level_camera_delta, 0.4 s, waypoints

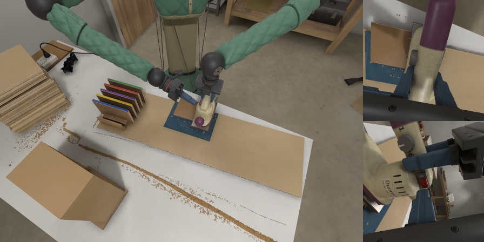R 34 697 494, 81 22 -54, 19 -97 -12, 0. L 101 709 523, 1 100 -1, 94 -1 -35, 34. Base. Camera 1669, -3 87 49, 100 3 0

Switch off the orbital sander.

R499500498 L501506501501500501490 B500500500
